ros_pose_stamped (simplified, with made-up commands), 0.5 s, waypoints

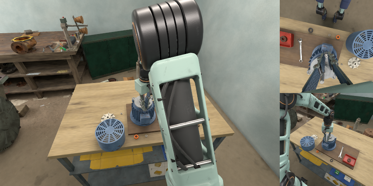R 507 38 178, -1 0 -100, -47 88 0, 12. Base. Head -7 40. Camera 4 125 709, 76 -9 -65, -11 -99 0
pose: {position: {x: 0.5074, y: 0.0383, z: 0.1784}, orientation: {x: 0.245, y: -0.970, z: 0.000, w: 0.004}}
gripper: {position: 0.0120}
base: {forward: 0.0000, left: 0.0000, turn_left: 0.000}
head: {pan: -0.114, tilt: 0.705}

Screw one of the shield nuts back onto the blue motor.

pose: {position: {x: 0.5063, y: 0.0372, z: 0.1783}, orientation: {x: -0.288, y: -0.957, z: 0.005, w: 0.003}}
gripper: {position: 0.0000}
base: {forward: -0.0001, left: 0.0000, turn_left: 0.000}
head: {pan: -0.113, tilt: 0.704}
